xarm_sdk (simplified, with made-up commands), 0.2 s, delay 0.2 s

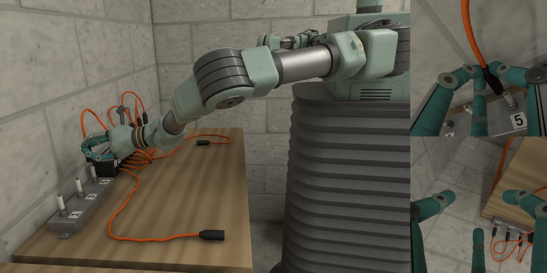R 434 -421 187, 54 -10 -84, 14 99 -3, 70, tips 0 -43 147, 37 22 147, -37 21 147. L 766 288 148, 98 13 -18, 13 -99 2, 6, tips 0 23 144, 4 3 145, -4 0 147. Base. Camera 270 898 425, 23 -91 -34, -97 -23 -4
right.set_servo_cartesian([433.7, -420.6, 187.2, -178.0, 33.0, 173.0])
right.set_gripper_position(417)
right.move_thumb(0.0, -42.7, 146.6)
right.move_index(37.5, 21.8, 146.6)
right.move_middle(-37.1, 21.0, 146.9)
left.set_servo_cartesian([765.6, 287.9, 147.8, 173.1, -79.4, 14.5])
left.set_gripper_position(35)
left.move_thumb(0.0, 23.5, 144.1)
left.move_index(4.0, 3.1, 145.5)
left.move_middle(-4.3, -0.2, 146.5)
base.move(0.0, 0.0, 0.0)

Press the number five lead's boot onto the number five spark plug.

right.set_servo_cartesian([433.5, -420.4, 187.4, -178.0, 33.1, 173.0])
right.move_thumb(0.0, -42.6, 146.8)
right.move_index(37.5, 21.6, 147.2)
right.move_middle(-37.1, 21.1, 146.9)
left.set_servo_cartesian([766.5, 285.0, 143.4, 152.4, -77.8, 35.3])
left.set_gripper_position(265)
left.move_thumb(0.0, -5.7, 127.0)
left.move_index(-37.0, 20.8, 100.6)
left.move_middle(37.2, 20.8, 99.7)
